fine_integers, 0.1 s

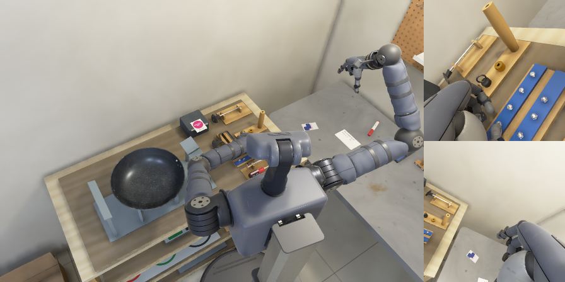R 373 -483 561, 0 0 -100, 100 0 0, 72, tips 15 -12 123, 15 106 124, 6 44 74, -10 40 66, -21 39 59. L 543 -182 42, 0 -1 -100, -98 19 -1, 9, tips 17 -30 107, 18 -64 108, 7 -43 75, -10 -40 66, -21 -39 60. Base. Camera -411 393 1478, 58 -23 -78, -35 -94 2
37338,-48304,56057,-22209,-22215,-1,7194,1511,-1228,12299,1545,10552,12378,596,4380,7430,-996,3972,6634,-2105,3926,5918,54276,-18155,4194,20044,-24177,131,892,1738,-2992,10672,1751,-6432,10802,665,-4335,7470,-990,-4045,6556,-2144,-3873,5962,0,0,0

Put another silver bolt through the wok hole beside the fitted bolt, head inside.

37342,-48301,56058,-22210,-22217,-1,7145,1492,-1200,12307,1566,10563,12422,598,4380,7420,-1007,3965,6660,-2080,3925,5919,54263,-18169,4183,19815,-24366,119,911,1744,-2971,10674,1713,-6434,10792,664,-4386,7408,-991,-4045,6570,-2116,-3878,5965,-1,0,-3
